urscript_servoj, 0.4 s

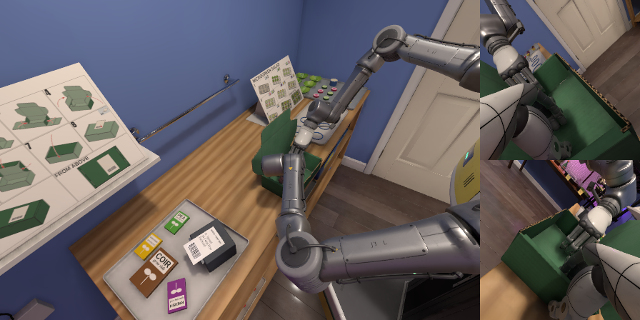R joints 86 47 -130 95 25 14 37, 611 -119 34, 16 4 -99, -4 100 4, 28, tips 15 31 133, 25 76 135, 6 74 135, -11 72 131. L joints 47 39 -60 100 77 -52 -37, 593 44 20, 11 -5 -99, 5 100 -5, 26, tips 15 -30 134, 25 -72 135, 7 -72 135, -11 -73 131. Torso joints 710. Base. Camera 346 639 762, 46 -55 -69, -80 -60 -5
servoj([1.5076, 0.8285, -2.2690, 1.6598, 0.4338, 0.2363, 0.6388]) # right
rq_move(186) # right
set_thumb([0.015, 0.031, 0.133]) # right
set_index([0.025, 0.076, 0.135]) # right
set_middle([0.006, 0.074, 0.135]) # right
set_ring([-0.011, 0.072, 0.131]) # right
servoj([0.8224, 0.6764, -1.0557, 1.7458, 1.3409, -0.9150, -0.6524]) # left
rq_move(190) # left
set_thumb([0.015, -0.030, 0.134]) # left
set_index([0.025, -0.072, 0.135]) # left
set_middle([0.007, -0.072, 0.135]) # left
set_ring([-0.011, -0.073, 0.131]) # left
set_torso([0.710])
set_base([0.000, 0.000, 0.0000])

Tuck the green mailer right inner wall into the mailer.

servoj([1.5496, 0.8032, -2.3201, 1.6628, 0.4300, 0.2146, 0.6643]) # right
rq_move(235) # right
set_thumb([0.016, 0.037, 0.132]) # right
set_index([0.024, 0.069, 0.134]) # right
set_middle([0.006, 0.072, 0.135]) # right
set_ring([-0.011, 0.069, 0.131]) # right
servoj([0.8127, 0.6724, -1.0559, 1.7328, 1.3504, -0.9050, -0.6705]) # left
rq_move(184) # left
set_thumb([0.014, -0.027, 0.135]) # left
set_middle([0.007, -0.071, 0.135]) # left
set_ring([-0.011, -0.073, 0.132]) # left
set_base([0.000, 0.000, -0.0001])
